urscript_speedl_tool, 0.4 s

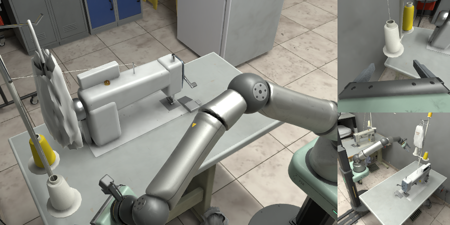R -205 769 432, -71 60 37, 46 0 89, 109. Base. Camera 992, -1 70 71, 100 1 0

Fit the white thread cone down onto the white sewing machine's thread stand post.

halt
